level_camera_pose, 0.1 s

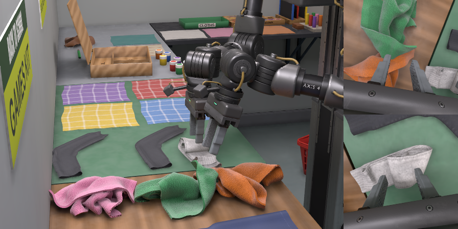R 63 580 1415, -5 100 -1, -23 0 97, 52. L 89 521 1201, -30 95 -9, -30 0 95, 37. Base. Camera 1437, 0 34 94, 100 1 0
R516645604495600499477500597052 L522630550470595491470500595037 B500500500

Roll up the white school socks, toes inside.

R516646603496600500480499598052
